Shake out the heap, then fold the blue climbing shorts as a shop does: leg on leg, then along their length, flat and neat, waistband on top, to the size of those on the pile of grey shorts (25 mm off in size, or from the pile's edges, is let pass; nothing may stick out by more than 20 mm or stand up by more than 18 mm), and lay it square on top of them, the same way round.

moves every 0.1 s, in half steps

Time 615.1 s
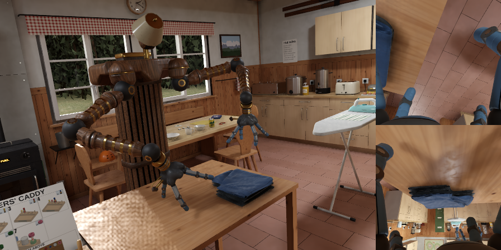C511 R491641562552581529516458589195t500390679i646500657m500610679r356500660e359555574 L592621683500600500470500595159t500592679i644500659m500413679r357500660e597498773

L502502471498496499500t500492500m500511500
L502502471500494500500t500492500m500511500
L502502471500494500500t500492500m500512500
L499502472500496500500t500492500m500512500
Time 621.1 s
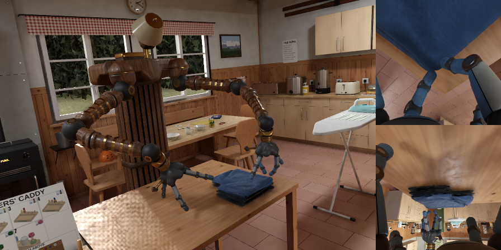C511 R491641562552581529516458589195t500390679i646500657m500610679r356500660e359555575 L601648609500600501436499577018t500519679i646500658m500481679r357500661e584533702

hold
hold
L500508503
L502520504
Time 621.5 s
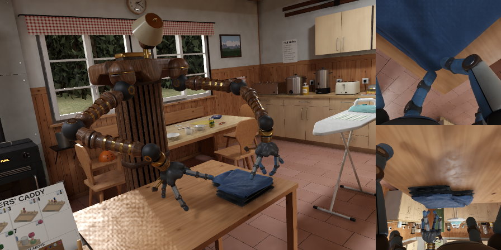C511 R491641562552581529516458589195t500390679i646500657m500610679r356500660e359555575 L601649609500600501436500577018t500519679i646500658m500481679r354500658e584534702

L499522504
L499518504
L499514504498498499500
L499512504
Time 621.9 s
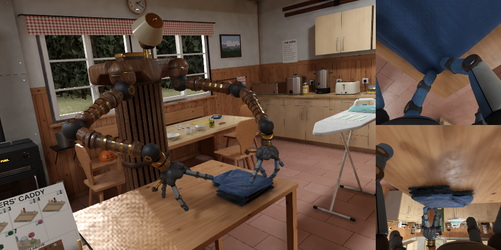C511 R491641562552581529516458589195t500390679i646500657m500610679r356500660e359555575 L601654609500600500436500577018t500519679i646500658m500481679r354500658e583537702

L500512503
L499512502
L499508502
L499508502
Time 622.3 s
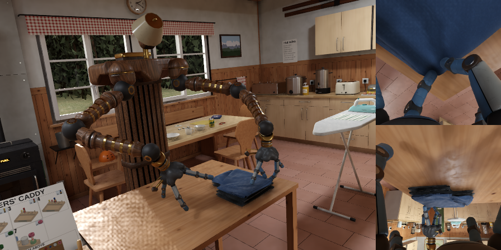C511 R491641562552581529516458589195t500390679i646500657m500610679r356500660e359555574 L601655609500600500435500576016t500519679i646500658m500482678r354500658e583539702

hold
Lm500498502
Lm500497502
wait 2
L498498503m500496502
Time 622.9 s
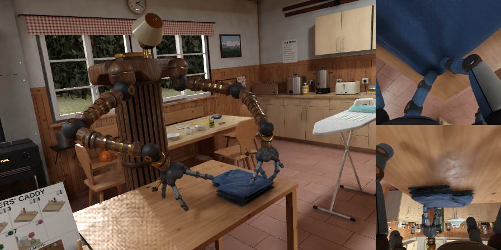C511 R491641562552581529516458589195t500390679i646500657m500610679r356500660e359555574 L601655609500600500436500576016t500519679i646500658m500483678r354500658e583539702

L498490503499502502500
L499486502m500496502e498492496
L498482503
L494480505
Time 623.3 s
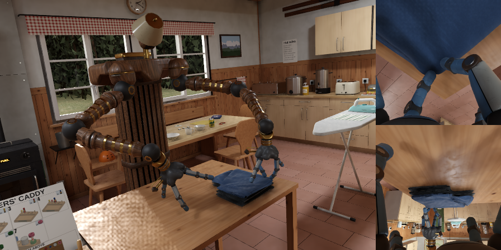C511 R491641562552581529516458589195t500390679i646500657m500610679r356500660e359555574 L601653609500600500436500577020t500519679i646500658m500479680r354500658e584536702

L491480511m500501500
L487480517m500502499
L485484523
L479486527
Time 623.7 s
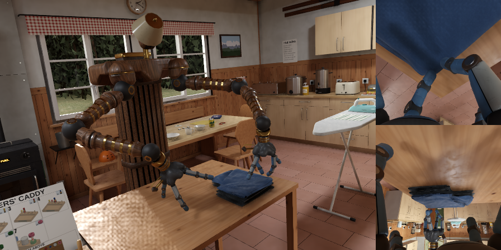C511 R491641562552581529516458589195t500390679i646500657m500610679r356500660e359555575 L598649613500600500436500577019t500519679i646500658m500480679r354500658e586533706

L481484528
L487490520
hold
hold
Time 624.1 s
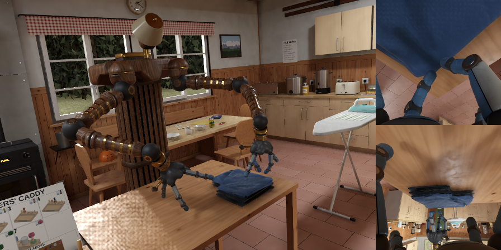C511 R491641562552581529516458589195t500390679i646500657m500610679r356500660e359555575 L596647616500600500436500577019t500519679i646500658m500480679r354500658e589530710

hold
L487498513e500494500
L477500527
L477502530
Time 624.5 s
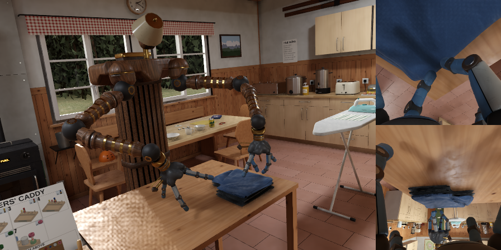C511 R491641562552581529516458589195t500390679i646500657m500610679r356500660e359555575 L592648619500600500436500577018t500519679i646500658m500480679r354500658e590529712

L482504527
L488506519
L491510511500500500500
L495516506
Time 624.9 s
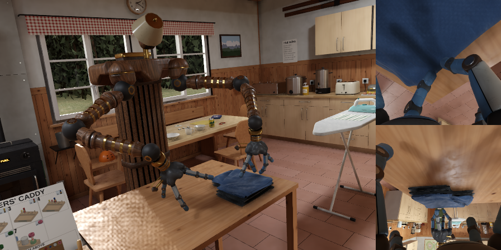C511 R491641562552581529516458589195t500390679i646500657m500610679r356500660e359555575 L590650622500600500436500577018t500519679i646500658m500480679r354500658e591529714

L499518504
L500520503
L500520503e493516487
L499516504
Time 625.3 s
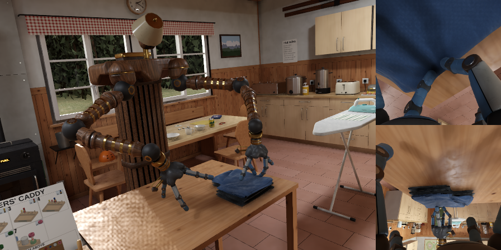C511 R491641562552581529516458589195t500390679i646500657m500610679r356500660e359555575 L590655622500600500436500577018t500519679i646500658m500481679r354500658e590532713

L499510502
L499508502m500501500
L499508504
L499508504
hold
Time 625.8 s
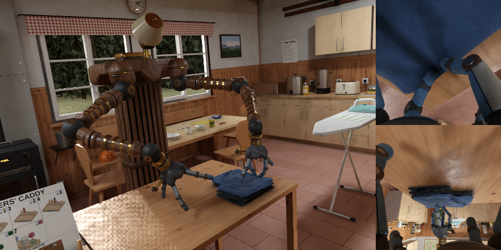C511 R491641562552581529516458589195t500390679i646500657m500610679r356500660e359555574 L590655622500600500436500577016t500518679i646500658m500482679r354500658e590532713

hold
L499496504m501499500
L499482504
L499468502t500501500
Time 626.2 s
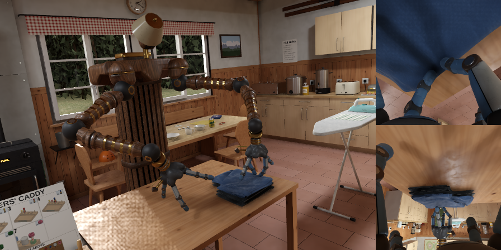C511 R491641562552581529516458589195t500390679i646500657m500610679r356500660e359555574 L590653622500600500436500577017t500519679i646500658m500481679r354500658e590531714

L499460502e501474496
L499470504e499480494
Lm499500500e498498493
hold
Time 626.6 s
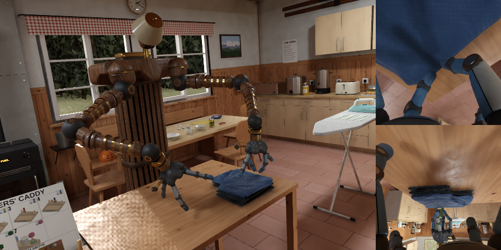C511 R491641562552581529516458589195t500390679i646500657m500610679r356500660e359555575 L590648622500600500436500577018t500519679i646500658m500481679r354500658e591527714

hold
L484498521
L467498540
L465500546
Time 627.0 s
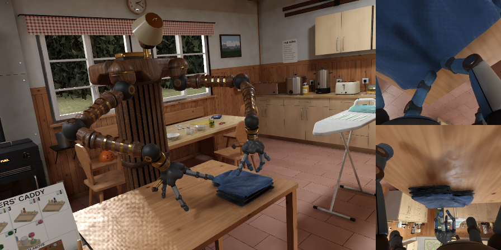C511 R491641562552581529516458589195t500390679i646500657m500610679r356500660e359555575 L585648627500600500436500577018t500519679i646500658m500481679r354500658e592526717

L468500541
L474502533e504496508
L478504526
L485504519
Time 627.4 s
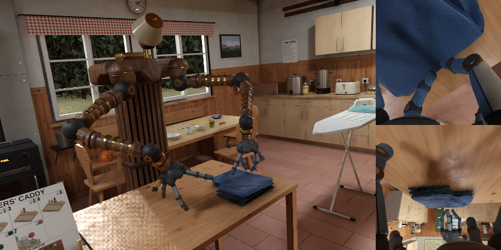C511 R491641562552581529516458589195t500390679i646500657m500610679r356500660e359555575 L580649633500600500436500577018t500519679i646500658m500481679r354500658e594523722

L492504514
L496510509
L499516504
L500522503
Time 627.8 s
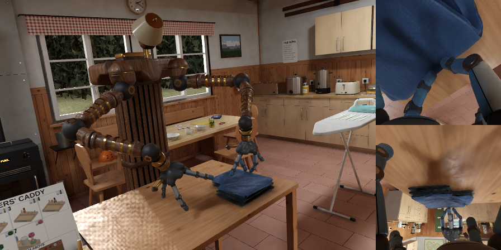C511 R491641562552581529516458589195t500390679i646500657m500610679r356500660e359555574 L579652635500600500436500577018t500519679i646500658m500481679r354500658e594525722

L499522502
L499516502
L500510503
L499508504
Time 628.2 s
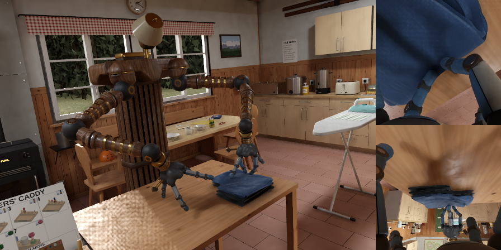C511 R491641562552581529516458589195t500390679i646500657m500610679r356500660e359555574 L579655634500600500436500577017t500519678i646500658m500482678r354500658e594528722

L499508504t500500501
Lm501499501
Lt500500501
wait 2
L499494504m500498502e497494488
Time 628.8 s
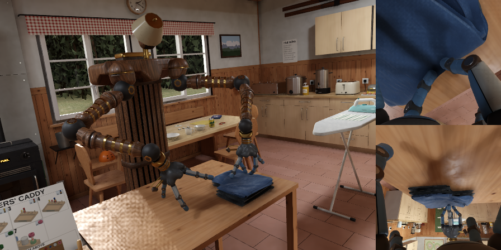C511 R491641562552581529516458589195t500390679i646500657m500610679r356500660e359555574 L579655634500600500436500577016t500518679i646500658m500482678r354500658e594528722

L499482504e499486494
L500468503t500501500e502482501
L500460503
L499472504m500501499
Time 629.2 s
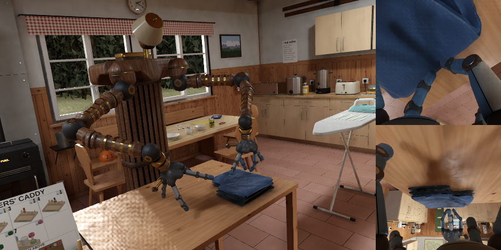C511 R491641562552581529516458589195t500390679i646500657m500610679r356500660e359555575 L579649635500600500436500577019t500519679i646500658m500480680r354500658e594523722

hold
hold
L500498500
hold
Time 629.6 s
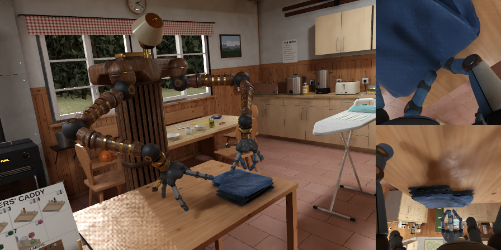C511 R491641562552581529516458589195t500390679i646500657m500610679r356500660e359555575 L579649634500600500436500577018t500519679i646500658m500481679r354500658e594523723

hold
L483498522
L467500540
L463500545e505490514
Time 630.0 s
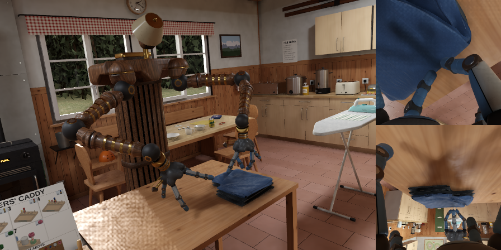C511 R491641562552581529516458589195t500390679i646500657m500610679r356500660e359555575 L575649640500600500436500577018t500519679i646500658m500481679r354500658e595522725

L468500541
L473502535503500500500
L477502527
L483502519
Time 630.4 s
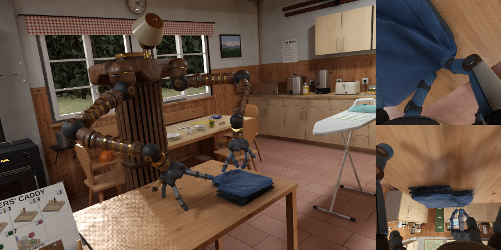C511 R491641562552581529516458589195t500390679i646500657m500610679r356500660e359555574 L569649646500600501436500577018t500519679i646500658m500481679r354500658e596520728

L490504513
L497512508
L498518506
L499520504
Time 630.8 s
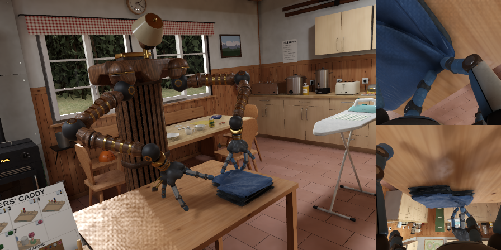C511 R491641562552581529516458589195t500390679i646500657m500610679r356500660e359555574 L568652647500600501436500577018t500519679i646500658m500481679r354500658e596522728

L500522503e498516493
L500518503e498512493
L499510502e498510493
L499508502e498510493
